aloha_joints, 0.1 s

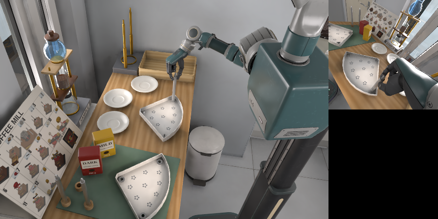R joints -35 37 57 93 86 -82 -45, 247 -524 167, -4 26 -97, 99 17 1, 3, tips 14 33 124, 17 58 125, 6 44 68, -10 40 60, -21 39 55. Torso joints 895. Base. Camera 463 564 993, -12 -72 -69, -99 11 5
[-0.616, 0.651, 0.989, 1.617, 1.509, -1.432, -0.783, 0.03, 0.014, 0.033, 0.124, 0.017, 0.058, 0.125, 0.006, 0.044, 0.068, -0.010, 0.040, 0.060, -0.021, 0.039, 0.055, 0.895, 0.000, 0.000, 0.000]

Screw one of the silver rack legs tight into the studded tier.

[-0.642, 0.463, 1.050, 1.844, 1.243, -1.239, -0.309, 0.00, 0.018, 0.047, 0.120, 0.019, 0.043, 0.119, 0.006, 0.044, 0.065, -0.010, 0.041, 0.057, -0.021, 0.040, 0.053, 0.894, 0.000, 0.000, 0.000]
